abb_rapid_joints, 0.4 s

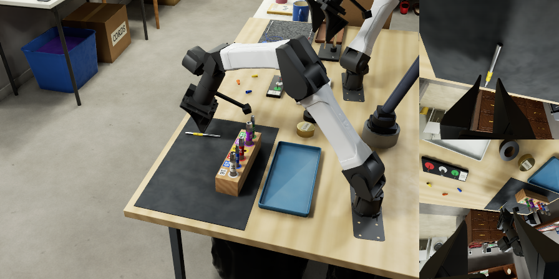R joints 49 -33 102 78 100 16, 193 -176 243, 49 29 -82, -50 87 1, 75. L joints 28 44 64 50 101 25, 515 70 32, 42 -1 -91, 2 100 0, 25. Camera 260 1107 790, 18 -78 -60, -98 -20 -4
T_ROB_R: MoveAbsJ [48.7,-33.3,101.6,78.0,100.2,15.7], vmax, fine, tool0;
T_ROB_R: g_MoveTo 75.0;
T_ROB_L: MoveAbsJ [28.4,43.8,64.1,50.0,101.1,24.9], vmax, fine, tool0;
T_ROB_L: g_MoveTo 25.4;

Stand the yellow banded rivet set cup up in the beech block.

T_ROB_L: MoveAbsJ [28.0,45.3,65.7,47.4,100.7,24.7], vmax, fine, tool0;
